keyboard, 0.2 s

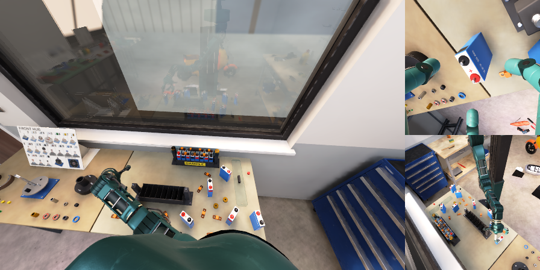R -482 718 303, -34 94 6, 31 17 -94, 94, tips 0 -56 153, 48 28 152, -48 28 152. Base. Head 34 46. Camera 1731, 0 72 70, 100 0 0

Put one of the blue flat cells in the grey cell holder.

> f10
